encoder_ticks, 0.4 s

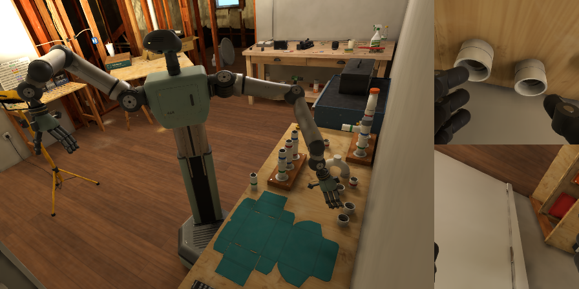R joints 11 135 -1 108 -74 42 31, 405 -496 605, 16 -1 -99, 14 99 1, 126, tips 0 -75 145, 23 74 147, 0 74 147, -23 74 147. L joints 60 73 -98 74 -38 -23 61, 481 681 108, 24 41 -88, -88 48 -2, 70, tips 0 45 145, 23 -43 147, 0 -43 147, -23 -42 147. Torso joints 916. Base. Camera 1319 109 1102, -83 3 -55, 12 99 -13
2173,3588,2034,3275,1206,2527,2399,126,0,-75,145,23,74,147,0,74,147,-23,74,147,2729,2880,935,2894,1613,1781,2746,70,0,45,145,23,-43,147,0,-43,147,-23,-42,147,916,0,0,2048

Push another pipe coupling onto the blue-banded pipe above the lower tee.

2177,3588,2033,3277,1205,2528,2398,126,0,-75,145,23,74,147,0,74,147,-23,74,147,2726,2776,905,2731,1693,1853,2618,71,0,44,145,23,-43,147,0,-43,147,-23,-42,147,915,0,0,2048
